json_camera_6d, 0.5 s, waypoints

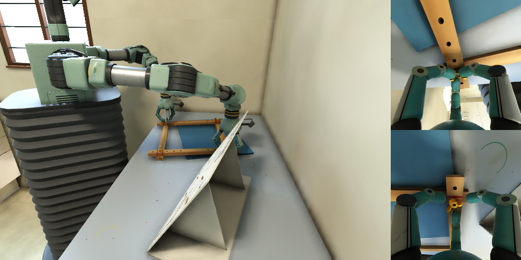R 146 82 958, -2 92 40, -43 35 -83, 42, tips 0 -29 133, 25 14 133, -25 15 133. L -167 -46 1262, -3 91 41, 31 40 -86, 10, tips 0 15 131, 8 -5 130, -12 -8 132. Base. Camera 500, 1 -91 -41
{"right": {"position": [0.146, 0.082, 0.958], "rotation": [0.903, 0.188, -0.387, -0.430, 0.354, -0.831], "gripper": 0.042, "thumb": [0.000, -0.029, 0.133], "index": [0.025, 0.014, 0.133], "middle": [-0.025, 0.015, 0.133]}, "left": {"position": [-0.167, -0.046, 1.262], "rotation": [0.952, -0.100, 0.291, 0.306, 0.401, -0.863], "gripper": 0.010, "thumb": [0.000, 0.015, 0.131], "index": [0.008, -0.005, 0.130], "middle": [-0.012, -0.008, 0.132]}, "base": [0.000, 0.000, 0.000]}

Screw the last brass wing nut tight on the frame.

{"right": {"position": [0.148, 0.081, 0.958], "rotation": [0.646, -0.297, 0.703, 0.764, 0.268, -0.587], "gripper": 0.042, "thumb": [0.000, -0.030, 0.133], "index": [0.025, 0.014, 0.133], "middle": [-0.025, 0.015, 0.133]}, "left": {"position": [-0.167, -0.046, 1.262], "rotation": [0.950, -0.102, 0.294, 0.310, 0.400, -0.862], "gripper": 0.000, "thumb": [0.000, 0.008, 0.127], "index": [-0.001, -0.008, 0.125], "middle": [-0.001, 0.006, 0.119]}, "base": [0.000, 0.000, 0.001]}
